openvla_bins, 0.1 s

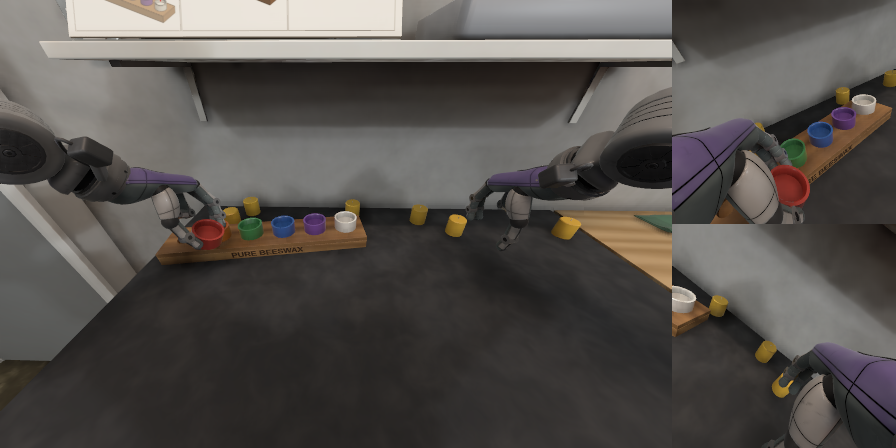R 275 6 406, 0 77 64, -8 -64 77, 65, tips 15 6 124, 24 87 125, 7 86 125, -10 41 66. L -228 13 395, 32 80 51, -14 57 -81, 43, tips 15 -18 124, 24 -74 125, 7 -76 125, -10 -43 55. Base. Head 0 35. Camera 334, 0 -82 -57

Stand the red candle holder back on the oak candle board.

128 128 128 128 128 128 173 128 128 128 128 128 128 128 128 128 128 128 128 117 126 132 126 134 117 75 128 128 128 128 128 128 128 128 128 128 128 128 128 128 128 128 128
